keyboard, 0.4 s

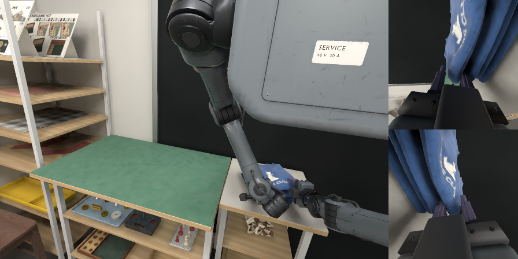R 463 484 725, 3 26 97, 1 -97 26, 36. L 305 484 727, 3 25 97, 0 97 -25, 36. Base. Camera 571, 2 33 94, 100 -7 0

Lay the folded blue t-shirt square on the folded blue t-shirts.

R> a1 r1 s7 L> s7
